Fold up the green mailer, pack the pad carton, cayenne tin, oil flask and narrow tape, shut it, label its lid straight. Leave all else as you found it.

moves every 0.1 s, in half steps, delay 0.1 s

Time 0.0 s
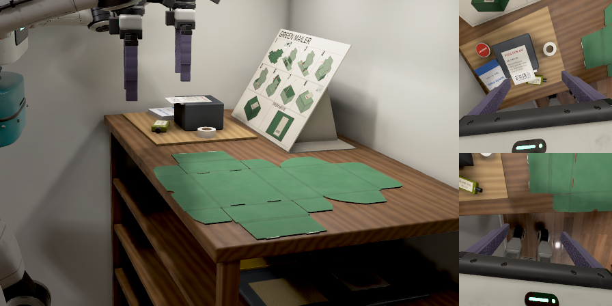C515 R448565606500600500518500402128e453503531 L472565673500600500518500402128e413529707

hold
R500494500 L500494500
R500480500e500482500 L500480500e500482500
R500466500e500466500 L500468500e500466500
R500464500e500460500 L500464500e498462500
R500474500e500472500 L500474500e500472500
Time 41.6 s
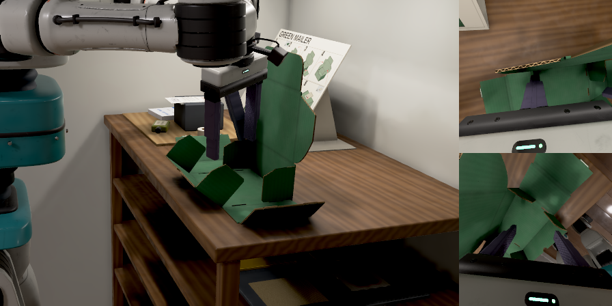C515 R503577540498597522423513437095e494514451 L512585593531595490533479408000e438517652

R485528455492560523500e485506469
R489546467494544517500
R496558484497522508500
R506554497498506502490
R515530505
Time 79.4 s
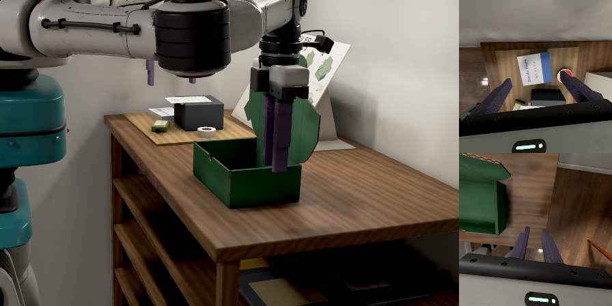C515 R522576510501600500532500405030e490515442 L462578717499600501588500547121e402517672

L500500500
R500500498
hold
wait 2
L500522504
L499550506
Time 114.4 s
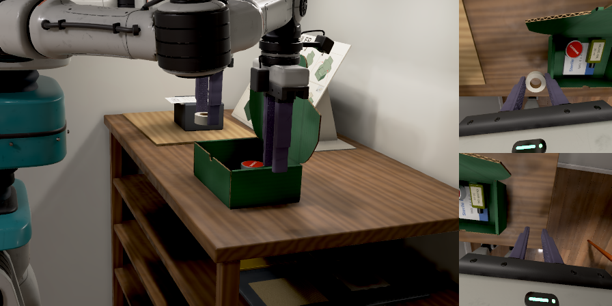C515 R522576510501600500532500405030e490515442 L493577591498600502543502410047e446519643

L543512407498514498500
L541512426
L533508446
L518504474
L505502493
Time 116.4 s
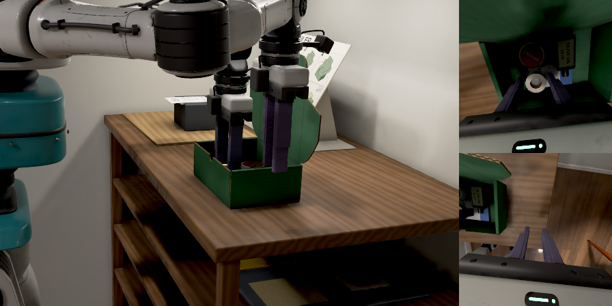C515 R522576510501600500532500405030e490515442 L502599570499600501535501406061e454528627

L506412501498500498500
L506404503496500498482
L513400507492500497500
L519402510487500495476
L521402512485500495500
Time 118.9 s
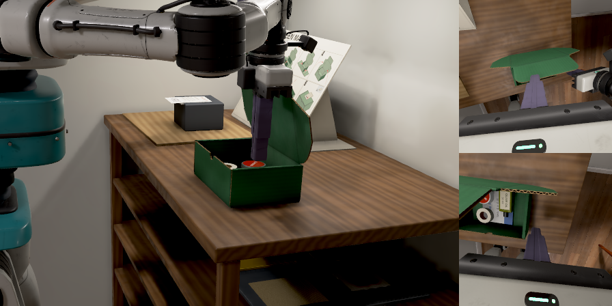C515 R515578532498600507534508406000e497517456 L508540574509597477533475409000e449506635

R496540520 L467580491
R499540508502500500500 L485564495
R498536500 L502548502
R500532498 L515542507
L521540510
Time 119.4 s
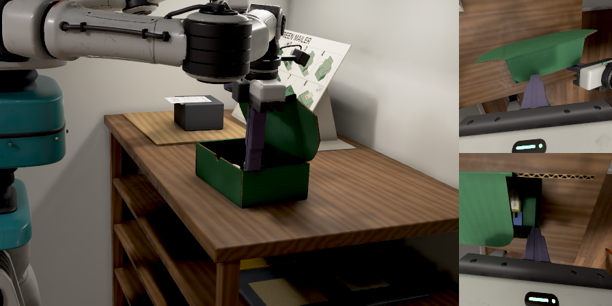C515 R514585537498599510535510407000e497520458 L504556573509597477534475409000e448514639

L517528508
L506514503
L478502504
L455496509
L452498527
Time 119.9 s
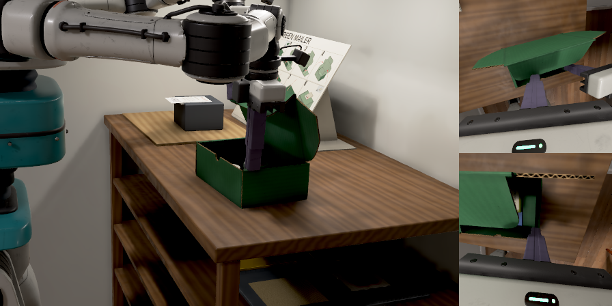C515 R514585537497599510534510407000e497520458 L502559574508597477534476409000e446516642

L464502544502500502500
L476508567504500504500
L488514586504500504500
L500518599504500504500
L510522601
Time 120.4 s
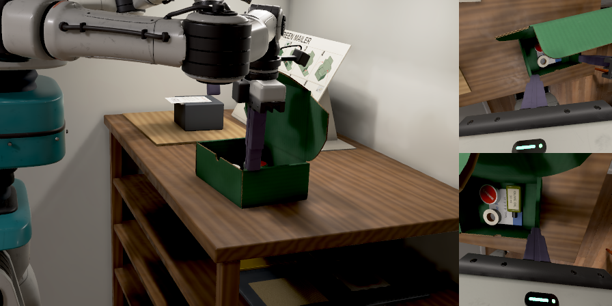C515 R514585537497599510535510407000e497520458 L494561591508598480534478409000e436518654

L527524594502500502500
L545524584502500502500
L554522563
L556518543
L556512519
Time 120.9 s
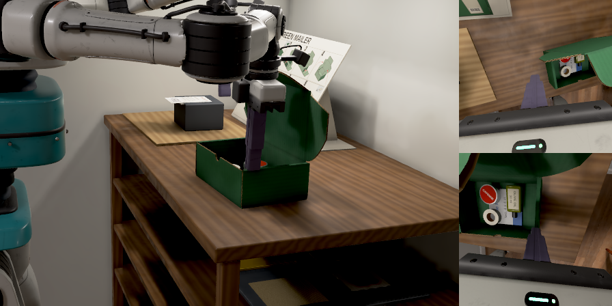C515 R514585537498599510535510407000e497520458 L503566612506598481534480408000e434519655

L550506501
L532504497
L514502499
hold
hold
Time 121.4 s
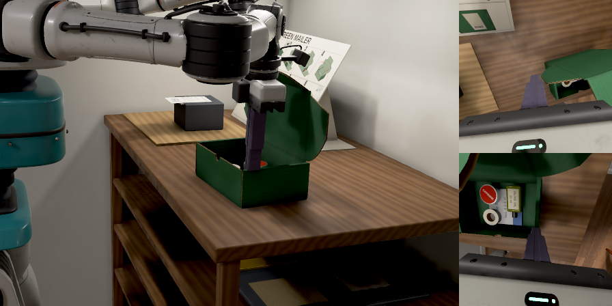C515 R514585537498599510535510407000e497520458 L511567613506598481534480408000e439519651

hold
hold
L506504501
L508504501
L506504501
hold
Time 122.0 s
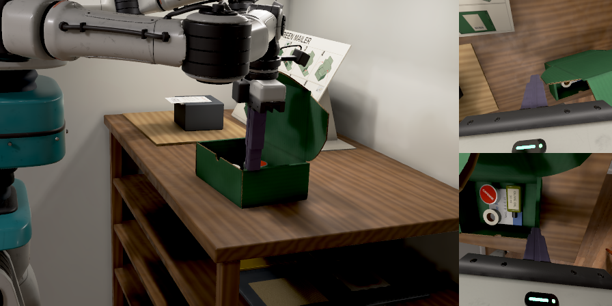C515 R514585537497599510535510407000e497520458 L512567613507598481534480408000e439519651

hold
L504504498500494500500
L505504493500490500500
L505504493500488500500
L505504491500488502500
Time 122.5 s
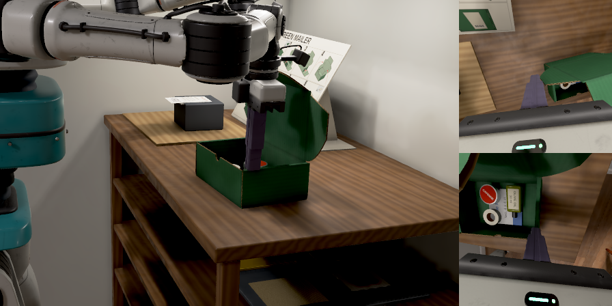C515 R514585537497599510535510407000e497520458 L512567612508598482540480410000e439519651

L497504490
L490502483500498500500
L484502478
L481502472
L478504464
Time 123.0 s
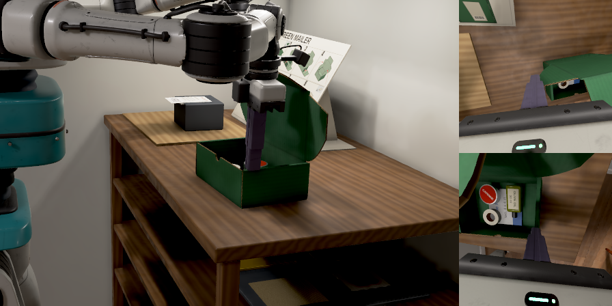C515 R514585537498599510534510407000e497520458 L508567609509598483543481412000e437519653

L478504456
L483504447
L490502443496502500500
L506504437487500495500
L520504436477500490500
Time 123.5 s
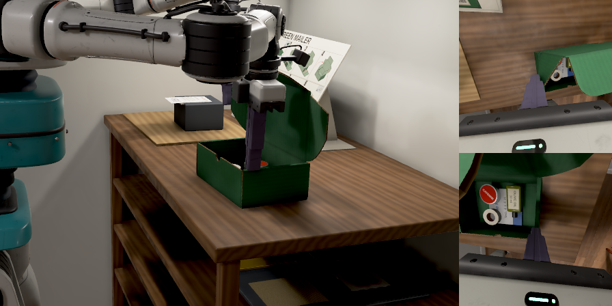C515 R514585537498599510534510407000e497520458 L503568595510597480543477412000e438521651

L533506444473500489500
L540506456471500487500
L547506467473500487500
L548506479479500490500
L535506488487500495500
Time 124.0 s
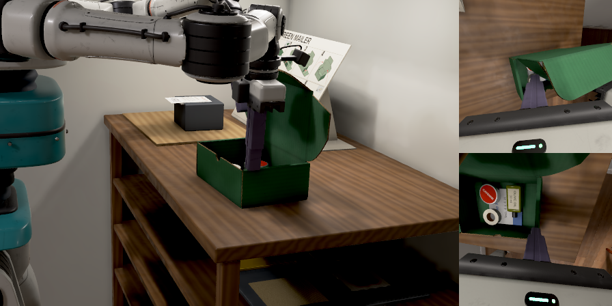C515 R514585537498599510534510407000e497520458 L513568584520588458539453421000e438528651

R500528498 L512504497498500498500
R502504498 L483504508508500503500
R508480495500498502500 L462502518515500507500
R525462491502496502500 L448508525513500507500
R545456484504496502500 L442516524
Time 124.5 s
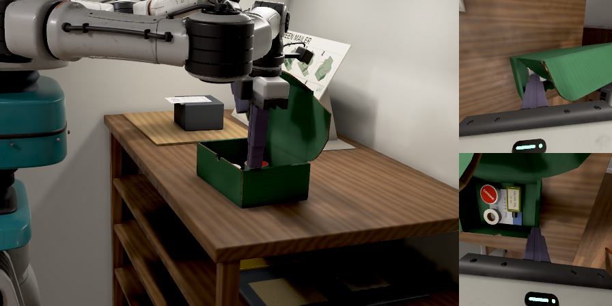C515 R517581536496599510535511407000e497518458 L507569587518591463540459418000e436527653

R566464475506494501500 L448524519506500503500
R581468470508492503500 L457528510513500507500
R589470467508492503500 L472528497519500512500
R587470469508494501500 L487526489525500514500
R576474480506494501500 L494526484527500513500
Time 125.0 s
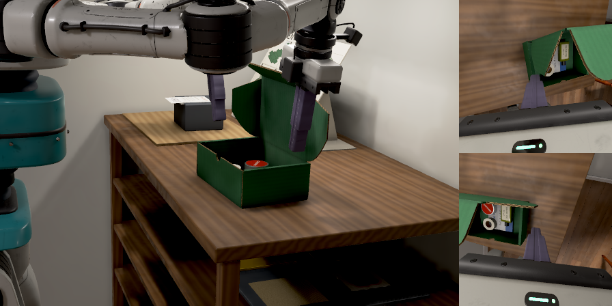C515 R538571528492598517541519411000e497516458 L498576588511596476542473413000e435527654

R564480494504496502500 L495528486527500513500
R550486515 L495536490521500510500
R537490526 L496544496513500505500
R520496520 L496546500
R507500507 L500538500
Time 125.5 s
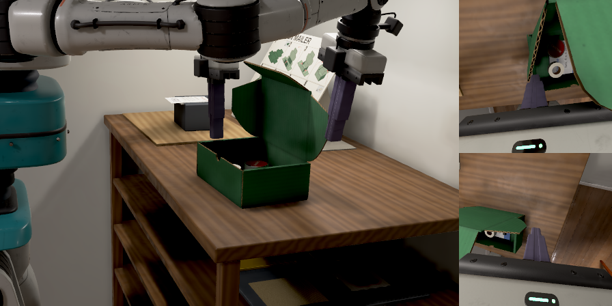C515 R550567531490598519542521412000e500514470 L497585586504600492544490411000e443527646

R502502502500500498500 L500532500
hold
hold
hold
hold
hold
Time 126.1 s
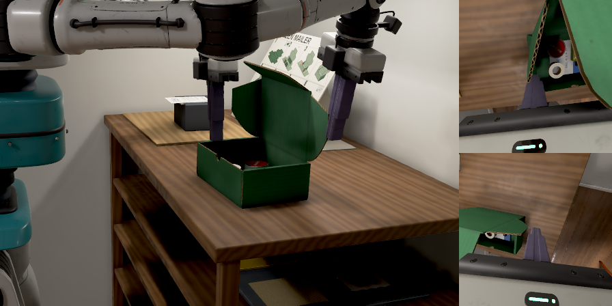C515 R549567531492598519542520412000e500514470 L497585586505600491544490411000e442527646

R506504501
hold
R506504501
hold
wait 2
R500504516
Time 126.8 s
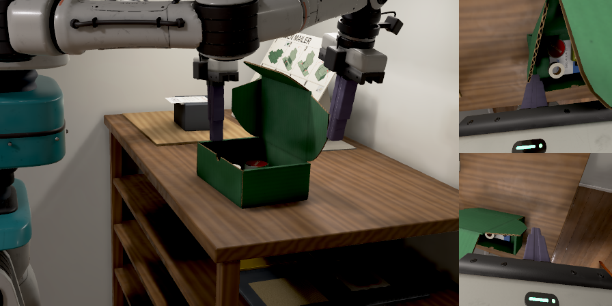C515 R550567531492598519542521412000e500514470 L497585586505600491544490411000e442527646

R495504527500502500500
R488504521
R482504506
R474504501
R468504501 L500532500
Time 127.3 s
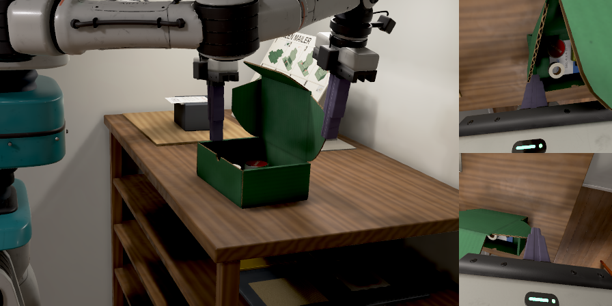C515 R547568534493598518541520411000e500514468 L497585586505600492544490411000e442527646

R460504506
R453502511
R450502519e496496482
R451504529502500504500
R458506544513500507500
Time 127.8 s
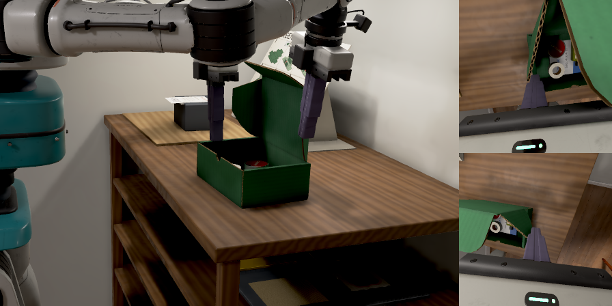C515 R535567535493598518541520411000e498514462 L497585586505600492544490411000e442527646

R466506558523500512500
R478506560527500513500
R492506559527500513500
R506506556525500514500
R513506549523500512500
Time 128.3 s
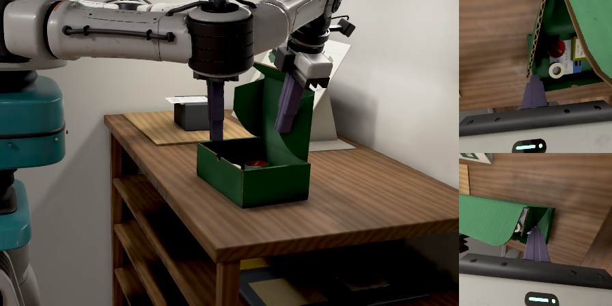C515 R527568549483591538538541417000e499520463 L497585586505600491544490411000e442527646

R513504531
R507504509 L500528500
R498502482492500497500 L500502502
R494500458483500492500 L501474508498502502500
R504494443479500488500 L505448526496502498500
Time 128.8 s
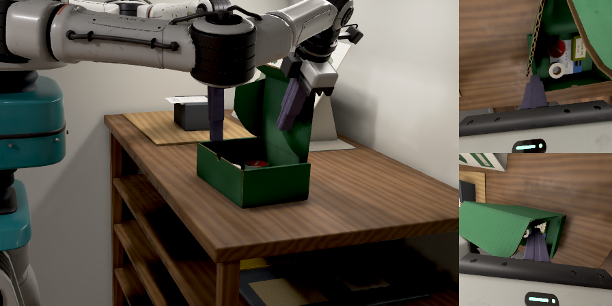C515 R528569552481589541537545419000e499520462 L496584586504600492544491411000e442526646

R518488438477500488500 L509436547491502495500
R530486437475500490500 L518434562489500495500
R537484446475502490500 L535434565487498495500
R542474480481506494500 L557438549492496497500
R546468514490508497500 L571444529496494500500
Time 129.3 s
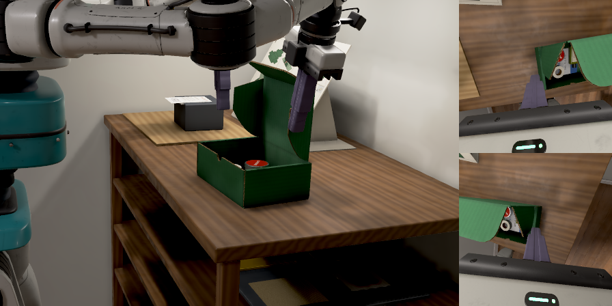C515 R535564537491597521540523411000e499513464 L503566600508598483543481412000e438519652

R545470530496508500500 L568458513498492502500
R539476530498506500500 L553472507500494500500
R520484520500504500500 L530486501502496498500
hold
hold
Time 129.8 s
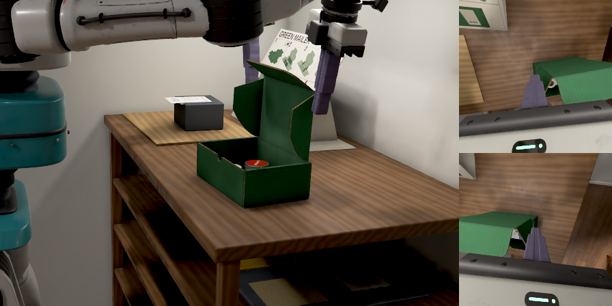C515 R544558542491598519535521409000e501509476 L516558603508598482548480414000e445514644

R502500500 L500500500
hold
hold
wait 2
R498500500
R496500500 L498500498
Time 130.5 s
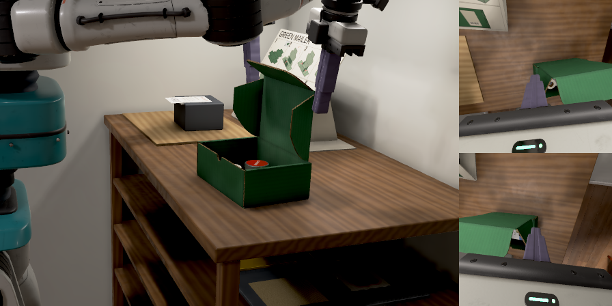C515 R544558542491598519535521409000e501509476 L516558603508598482548480414000e445514644

R496500500
L498500500
hold
hold
R498500516498498500500 L507500487500498500500
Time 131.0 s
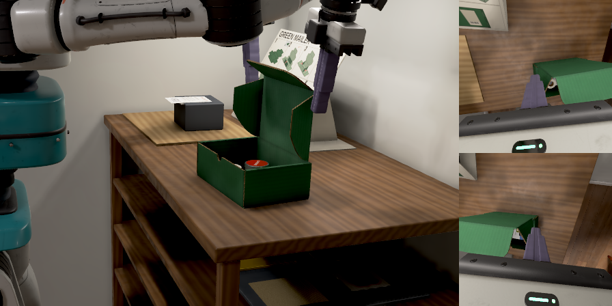C515 R543558543491598519535521409000e501509475 L515558603508598482548480414000e444514644

R497500532500496500500 L516500474500496500500
R493500535500496500500 L517502470
R491502527 L512502475
R488502517 L504502480
R485504510 L498502484
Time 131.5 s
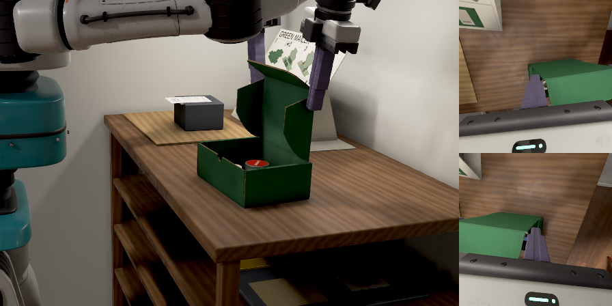C515 R542558549491598518537520409000e501509481 L518558597508598483550481415000e448513640

R478506500 L488506481
R469510495502500500500e499502466 L478508478500500498500
R457514490505500493500 L465514471501498492500
R446520485511502485500 L456520466504498483500
R442532482514504481500 L450530463508498477500
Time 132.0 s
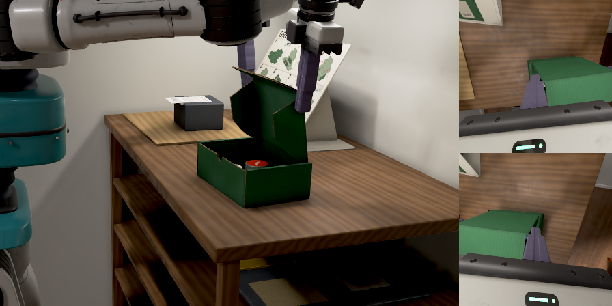C515 R534559545500598521536519409000e499510467 L510559593515598487550481416000e443515646

R442542482514504479500 L450540465509496473500
R446550483516504476500 L452550467511496473500
R450556487516504476500 L459556470510496475500
R457558492511502485500 L467558473504498483500
R463556496506498495500 L474556477499500492500
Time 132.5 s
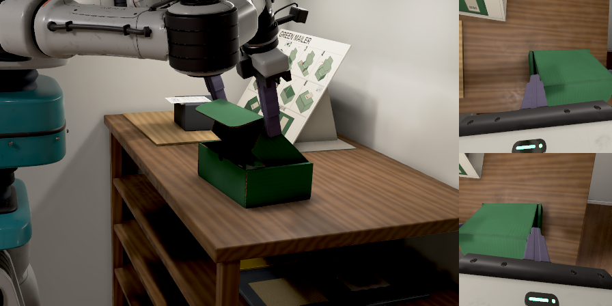C515 R521571539523592531536521409000e492517445 L498571587537593500550480416000e437520652

R472554499 L480554482
R478550500 L486548485
R484532506 L493532489
hold
hold
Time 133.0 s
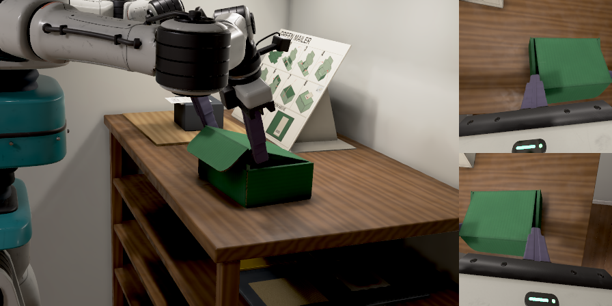C515 R518581538523592531537521409000e490521443 L495580585538592500550479416000e436525653

L501502494498502500500
R496500504 L500502496
R503500494 L495502507
R512500481 L486496518
R526494481497494506500 L474470519498504502500
R540484494491488515500 L467438507499506506500
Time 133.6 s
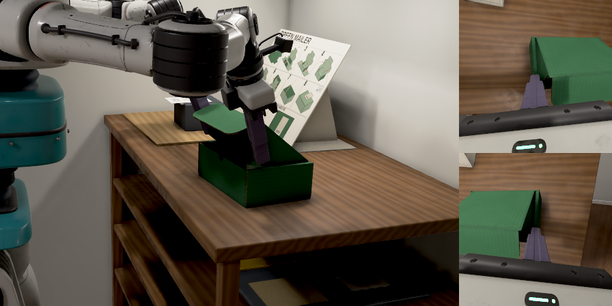C515 R520580535521592532537522410000e489521441 L492579587538592498549478416000e433524656

R555476509486486521500 L463418496499508508500
R564470520484486526500 L466414483497508508500
R564468536486488525500 L485428453494506505500
R557468549488492521500 L507448425492504501500
R530474561491496515500 L525466409492502499500
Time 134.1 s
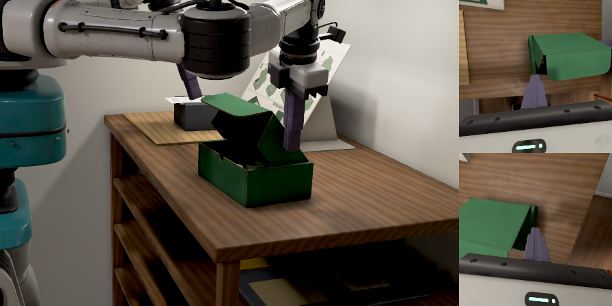C515 R535573541497597522544521413000e499516465 L486559581534594493544477413000e438514652

R501478572495498509500 L533480406492500497500e554480436
R478484579e507482572 L530488419492500497500
R464490578e501482552 L522490438494500497500
R462494564e502490542 L513494467496500496500
R471496547
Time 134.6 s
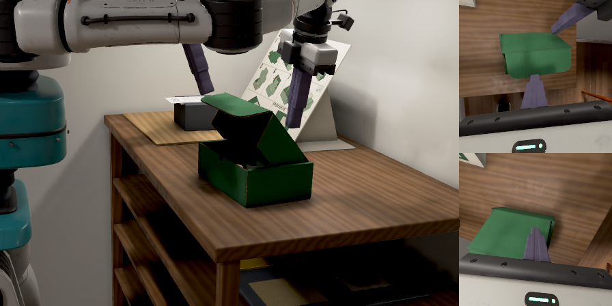C515 R531568561491598518544521413000e501512484 L492554560535593487544471415000e448510638

R484498526
R495500509500500500500
hold
hold
hold
hold
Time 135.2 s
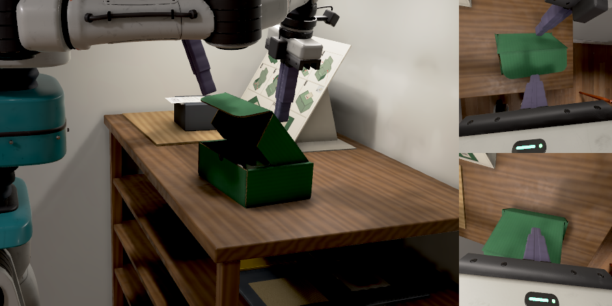C515 R528568565491598518544520413000e501512486 L493554560536592486544470415000e448510639

R500508500 L509512491
R500514500 L518522482
R500516498 L520528482
R498514498 L517530488
R494516499 L501536492
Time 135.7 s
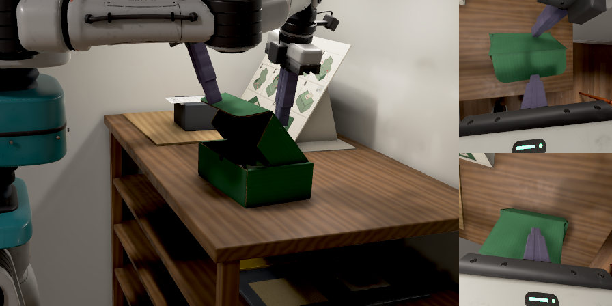C515 R528571565491598518544520413000e501513486 L497560556536592486544471415000e450513636

R492518497 L487544493
R491520495 L483546494
R491518495 L487546493
R496514496 L498536500
R498510498 L509530505
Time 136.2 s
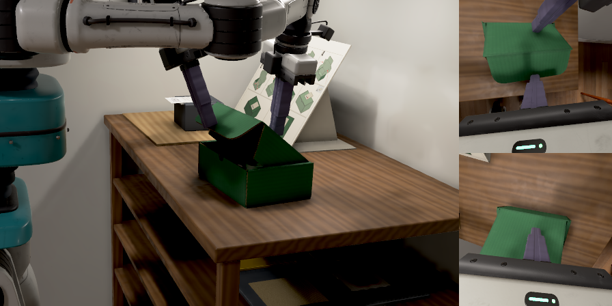C515 R526575564491598518544520413000e501516484 L494571555536592486543470415000e450519636

R500510500 L523526512
R500510500 L532526517
L532518517
R498510498 L530506515
R496512498 L525500512
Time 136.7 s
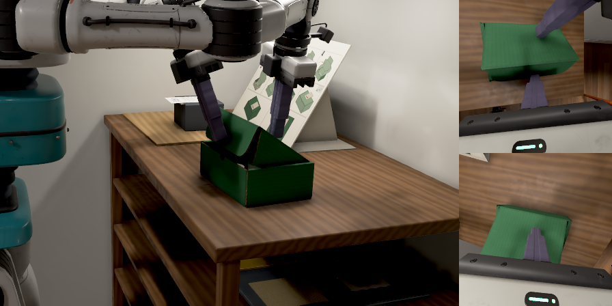C515 R526576564491598518544520413000e501516483 L500576558535592486543470415000e449522637

R496510498 L517502508
R494512497 L506510503
R491516495 L496518498
R489518495 L489524495
R491518495 L485524493
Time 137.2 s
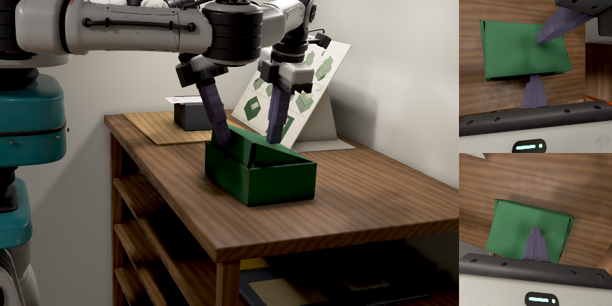C515 R525579564492598519544520413000e501518482 L501580558536592486543470415000e449523637

R494520497 L477514490
R494520497 L471498487
R494520497 L463482492
R496520496 L464472500
R498520498 L476480502
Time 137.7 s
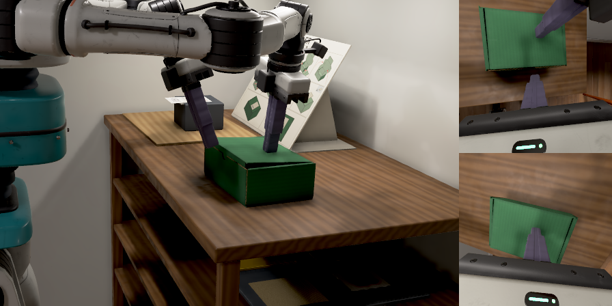C515 R523584563491598519544521413000e501520481 L493578557536592486543470415000e449523638

R498518498
R498520498
R498522498
R498522498
hold
R498522498
